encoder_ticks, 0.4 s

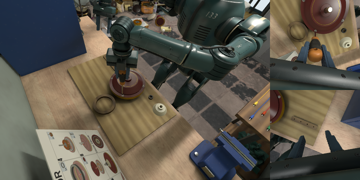R joints 88 78 -78 113 -86 79 0, 447 -333 193, 28 20 -94, 57 -82 0, 54. L joints 99 9 -89 64 -83 96 -73, 544 26 211, 1 1 -100, -79 62 0, 30. Torso joints 440. Base. Camera 750 355 667, -38 -43 -82, -82 57 8
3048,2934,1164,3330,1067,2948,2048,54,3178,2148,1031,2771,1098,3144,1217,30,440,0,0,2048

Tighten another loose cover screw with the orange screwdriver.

3048,2935,1164,3330,1067,2948,2047,54,3182,2144,1025,2767,1102,3146,1410,19,440,0,0,2048
